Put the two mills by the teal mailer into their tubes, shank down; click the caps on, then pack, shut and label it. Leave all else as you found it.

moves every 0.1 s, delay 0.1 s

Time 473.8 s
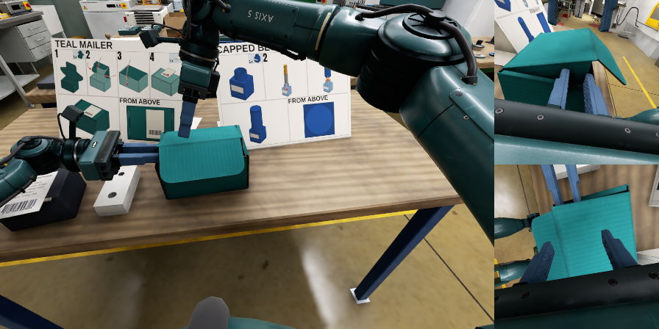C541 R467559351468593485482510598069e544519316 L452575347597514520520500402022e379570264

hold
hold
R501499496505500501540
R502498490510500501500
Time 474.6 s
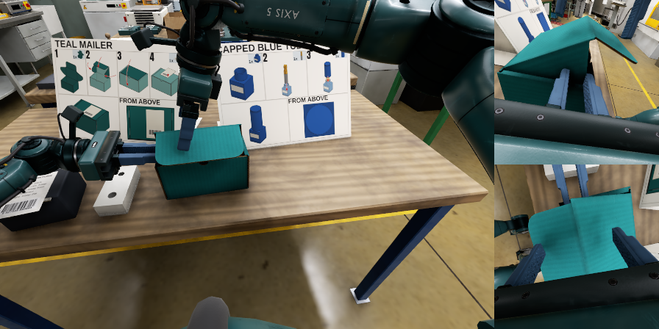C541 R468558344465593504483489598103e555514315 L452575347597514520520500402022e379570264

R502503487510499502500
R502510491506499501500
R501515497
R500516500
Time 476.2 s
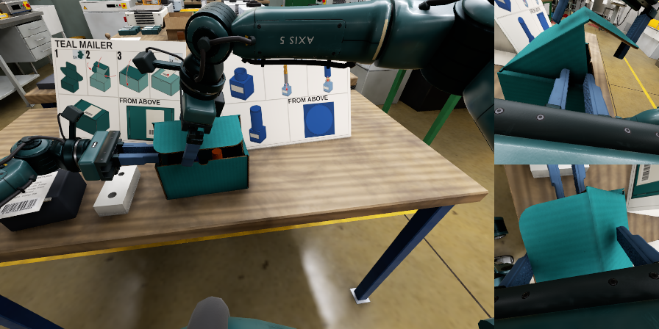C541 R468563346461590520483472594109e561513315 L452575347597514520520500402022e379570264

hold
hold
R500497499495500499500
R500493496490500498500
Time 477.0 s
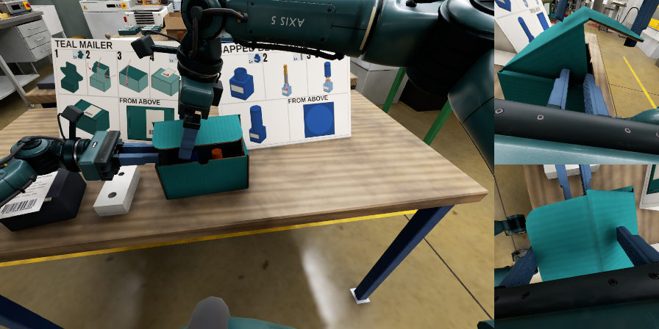C541 R468559344465594502482491598109e557514315 L452575347597514520520500402022e379570264

R500500501497500499500e497498499
R499506503505500501500
R500508504509500502500
R499508505509500502500
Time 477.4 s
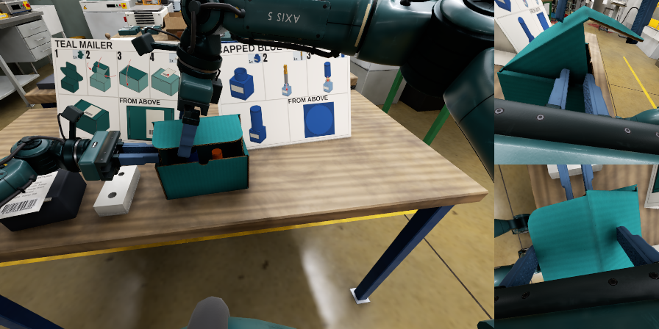C541 R468560344465594501482492598109e556514315 L452575347597514520520500402022e379570264

R499508507508500501500
R499508508506500501500
R499507508505500501500
R499507508503500501500
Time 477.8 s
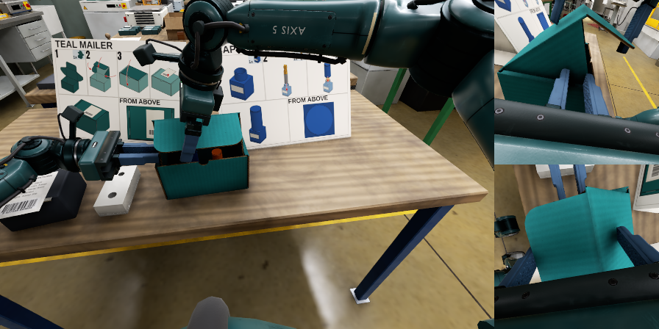C541 R468563346463592511482481597110e558514315 L452575347597514520520500402022e379570264

R499505505502500500500
hold
hold
R500502501499500500500
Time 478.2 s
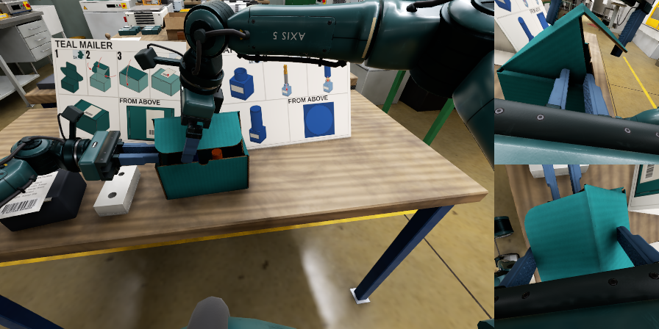C541 R467564348463592514483478596110e558514315 L452575347597514520520500402022e379570264

R500503502500500500495
R499505506503500501500
R498508509505500501490
R498511511505500501500
R498514512504500500490
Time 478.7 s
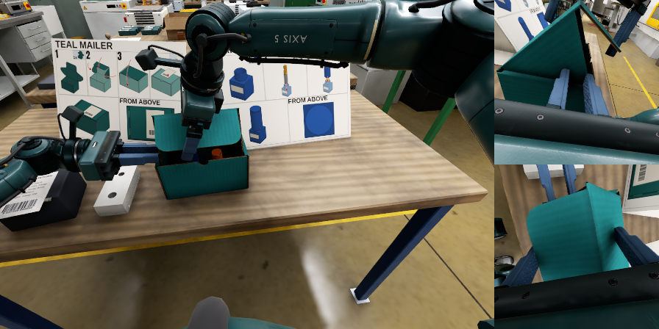C541 R467564350461590520483472594102e559514315 L452576347597515520520500402022e379570264

R498515513502500499500
R499518510499500498500
R499516507
R500512503496500499497
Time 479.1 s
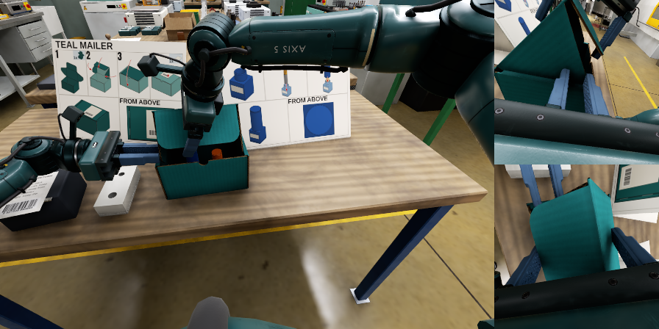C541 R466566355460587528483463591095e559515316 L452576347597515520520501402022e379570264

R500510500495500499497
hold
R501508499496500498490
R501507499498501497490
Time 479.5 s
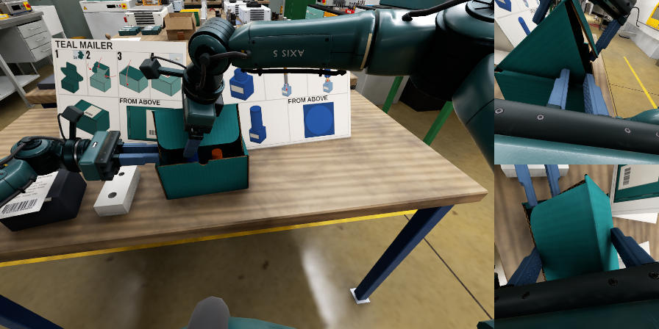C541 R466566355459587528484463591094e559515316 L452575347597515520520501402022e379570264

R501508496499502495490
R501506496499502495500
R501505496499503495500
R501506496498502496500
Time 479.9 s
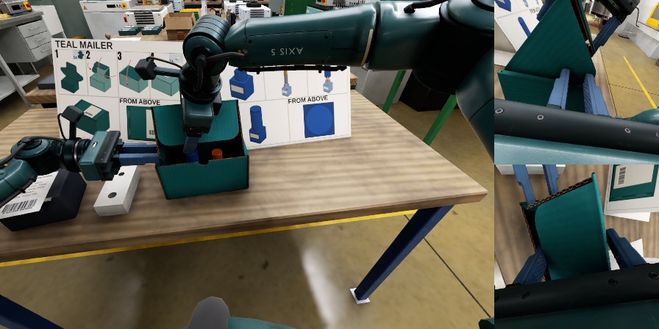C541 R466565355462586534483458589082e558513315 L452575347597514520520500402022e379570264

R501505496497501498490
R500507495495500498500
R500510491492500498490
R501512490490500497490
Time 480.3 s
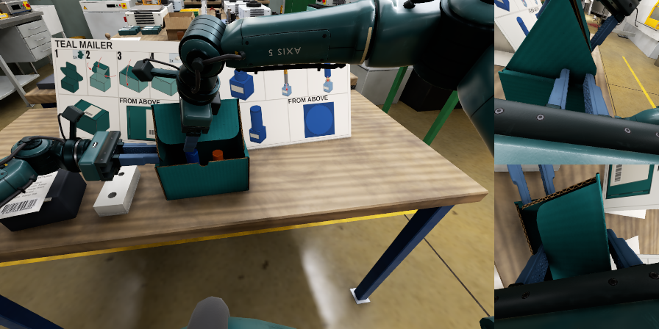C541 R466565356465586537485456588077e557512314 L452575347597514519519500402022e379570264

R501515489488499496500
R500516490
hold
hold
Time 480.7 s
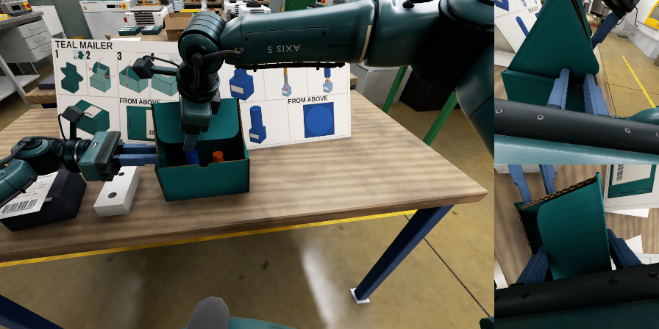C541 R466565355465587535486458590075e557512315 L452576346597515519519500402023e379570264

R500511493492499497510
R500506495494500498500
R500500496496500500500
R500490500498500502509
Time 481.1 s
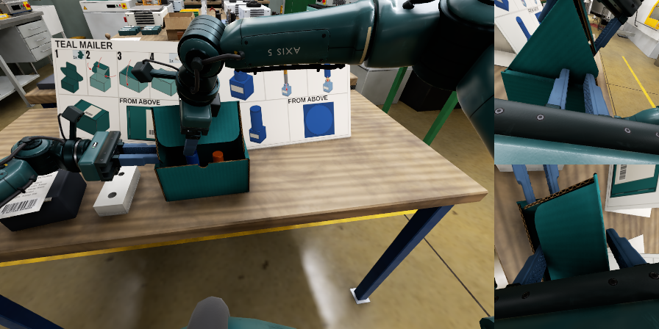C541 R466566354465587534485459590085e557512315 L452575346597514519519500402023e379570264

R501490494496500501500
R502494487493500499503e502494497
R502494484491500499500
R502491485491500499496
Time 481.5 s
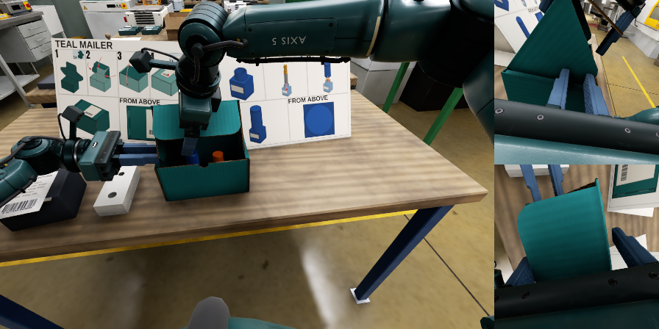C541 R467562351464588530486463592097e558510314 L452575346597514519519500402023e379570264

R502488487492500499500
R501486490493500499492
R501486491495500499500
R501488492495499499500
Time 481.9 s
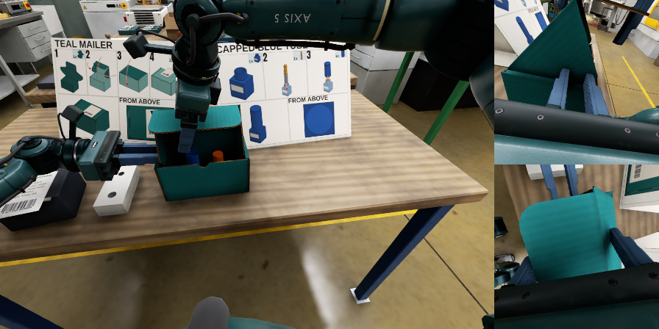C541 R468557346465591521486473595089e558508313 L452575346597514519519500402023e379570264

R500493497
R499498500
hold
R500501501
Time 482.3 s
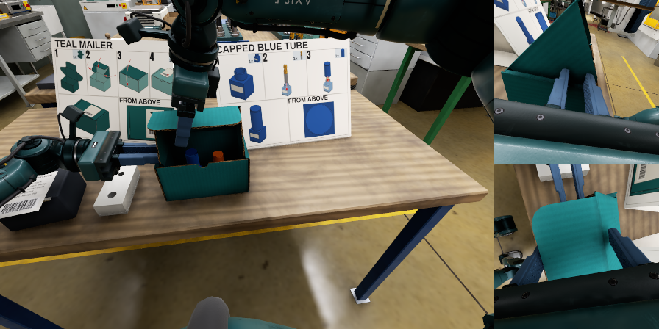C541 R468553343466593516485477596088e558507313 L452575346597514519519500402023e379570264

hold
hold
hold
R500502502
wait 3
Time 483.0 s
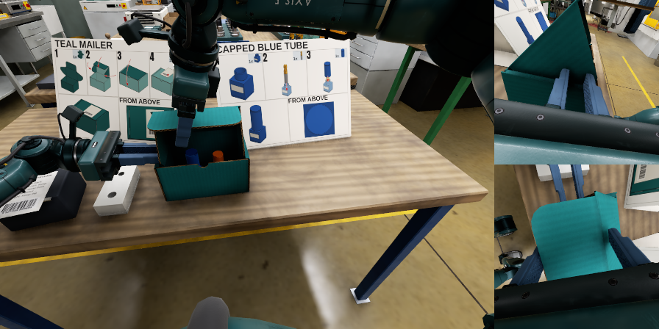C541 R468554343466593516485477596088e558508313 L452575346597514519519500402023e379570264

L498501501499499502503
L496494500498499502504
L496486497491500500500
L497480494484500497500
L498483494478499495500
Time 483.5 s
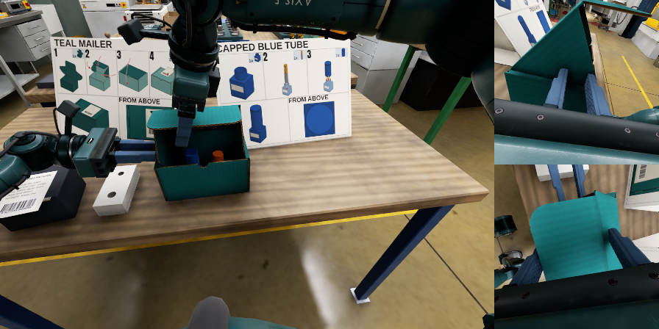C541 R468554343466593516485478596088e558508312 L451572346597516519520495402027e378567264

L498488495475498494503
L499488495474498493500
L500489495474499493500
L500489495475499493500
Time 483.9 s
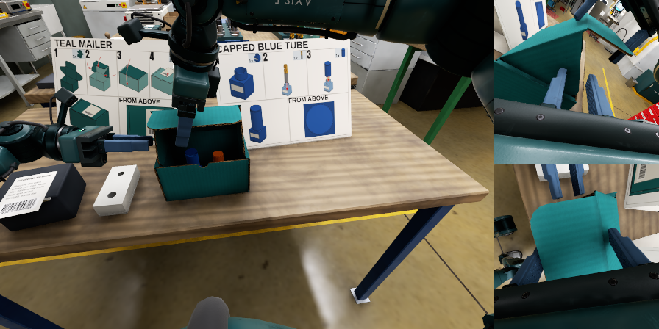C541 R468554343466593516485477596088e558507312 L450566344598514516520460411030e377564263

L499489495474499493500
L499489495474499494500
L499488496474499494503
L499488496474499493500
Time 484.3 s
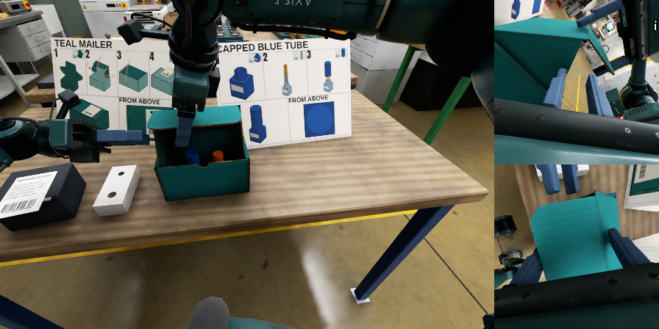C541 R468554343466593516485477596088e558507312 L450561342599510514517428432030e375561262

L499489495474499493500
L500489495474498493500e495490496
L500489496474498494503
L499489496475499494500
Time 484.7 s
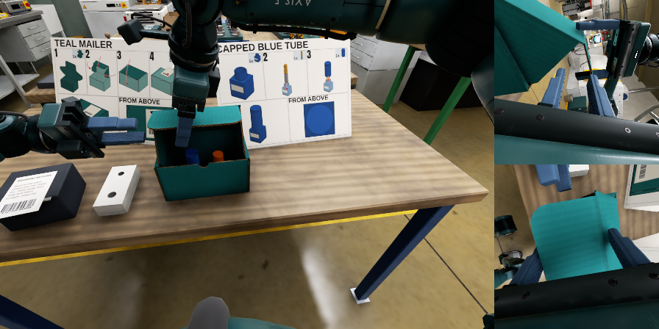C541 R468554343466593516485477596088e558508312 L450556340599505514509407465033e374558261

L499489496475499494500
L499491497479499494500
L499493498484499496500
L500496498491500498500
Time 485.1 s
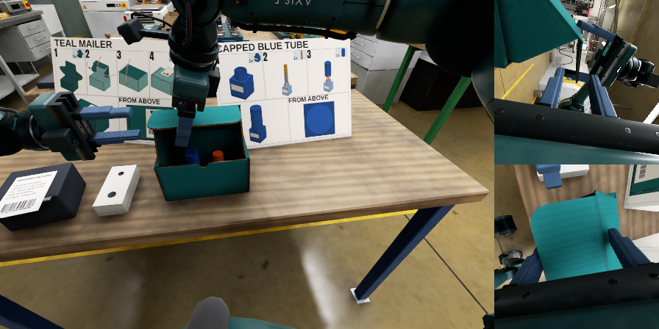C541 R468554343466593516485477596088e558507312 L449552338599501516501400499036e372555259

hold
hold
hold
L506502502500500500495
L513503503499501500488
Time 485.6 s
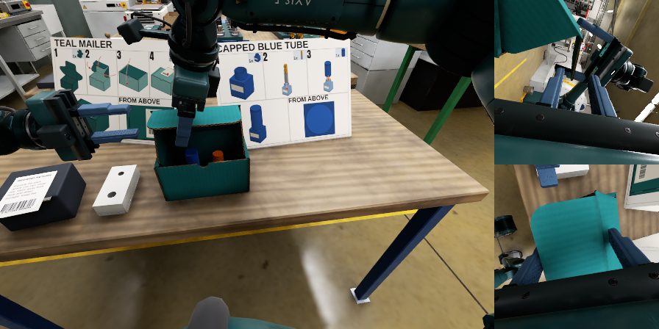C541 R468554343466593516485477596088e558507312 L449551338599500516499400507036e372554258

L520502504
L523501505500500500495
L522501504
L516500503
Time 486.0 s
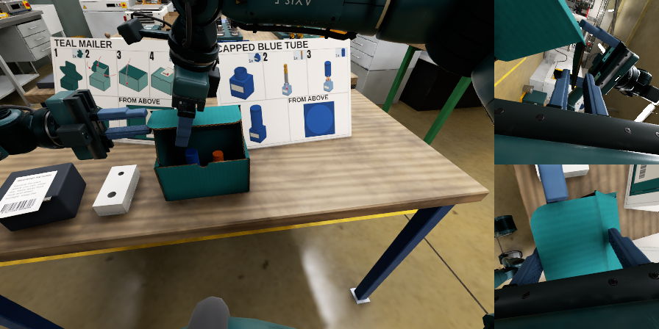C541 R468554343466593516485477596088e558507312 L457551339599500515499400508020e374555263

L509500501
L503500500
hold
L499500500500500500480
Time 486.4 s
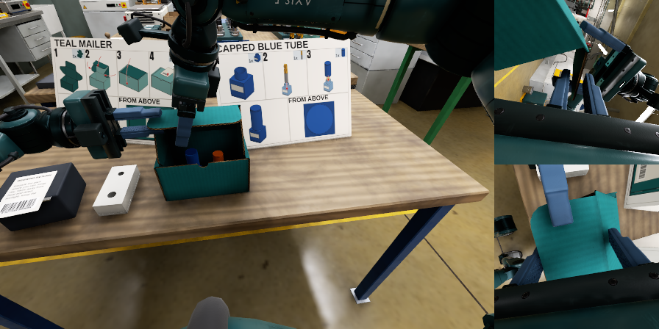C541 R468554343466593516485477596088e558507312 L461552340599500515499400507020e375556265

hold
hold
hold
hold
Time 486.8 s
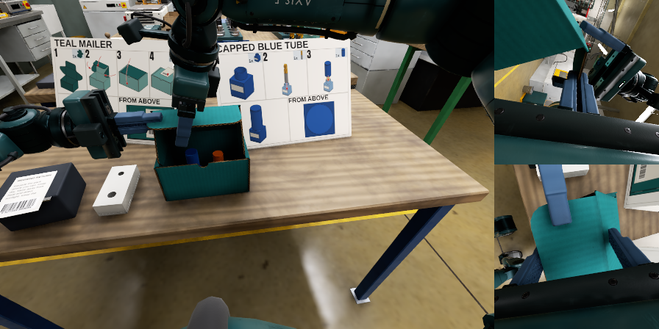C541 R468554343466593516485477596088e558507312 L461552340599500515499400507003e375556265

hold
R500498497500500500512 L500501500503500500500
R501496495 L500503500506500500500
R501496496 L500506499510500500500
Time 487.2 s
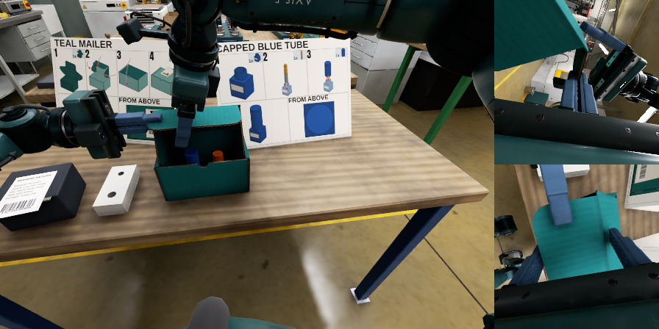C541 R468553343466593516485477596094e558507312 L461552340599501515500400505002e375556265

L500508498514500501500
L500510498518500502500
L501511499521500502500
L500511499522499502500
